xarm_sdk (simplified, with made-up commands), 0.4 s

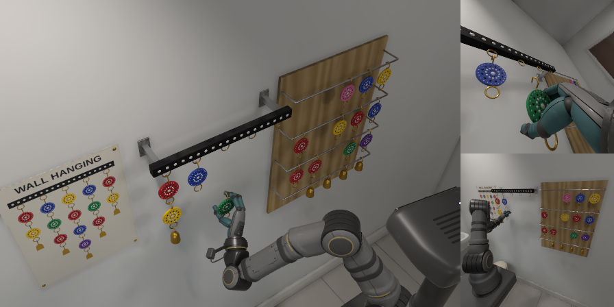R 519 201 1166, 100 0 -1, 0 -76 64, 37, tips 13 12 105, 18 64 105, 3 60 105. Base. Camera -203 653 2167, 60 -40 -69, -55 -84 1
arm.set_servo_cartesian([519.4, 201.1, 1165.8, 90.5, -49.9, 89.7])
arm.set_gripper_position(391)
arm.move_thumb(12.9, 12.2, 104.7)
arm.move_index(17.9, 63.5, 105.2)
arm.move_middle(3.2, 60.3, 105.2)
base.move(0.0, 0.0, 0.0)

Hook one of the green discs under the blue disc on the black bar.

arm.set_servo_cartesian([530.4, 253.2, 1164.4, 90.3, -49.8, 90.1])
arm.set_gripper_position(235)
arm.move_thumb(13.6, 16.1, 104.7)
arm.move_index(17.7, 60.3, 105.1)
base.move(0.1, 0.0, 0.0)
